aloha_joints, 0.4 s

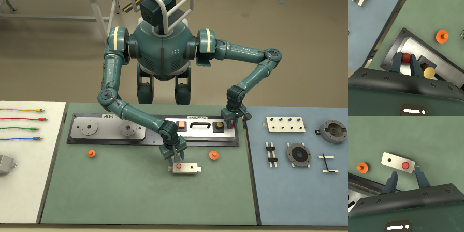R joints 91 2 -82 65 -105 79 34, 582 74 115, 33 19 -92, 49 -87 0, 46. L joints 91 82 -85 129 -105 86 67, 400 353 94, 33 12 -93, 34 -94 0, 23. Torso joints 336. Base. Camera 826 33 1099, -43 3 -90, 0 100 3
[1.592, 1.431, -1.492, 2.248, -1.838, 1.503, 1.169, 0.21, 1.586, 0.039, -1.434, 1.138, -1.826, 1.372, 0.590, 0.42, 0.336, 0.000, 0.000, 0.000]

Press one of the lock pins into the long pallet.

[1.561, 1.431, -1.513, 2.242, -1.865, 1.466, 1.172, 0.00, 1.586, 0.033, -1.434, 1.125, -1.825, 1.372, 0.584, 0.42, 0.336, 0.000, 0.000, 0.000]
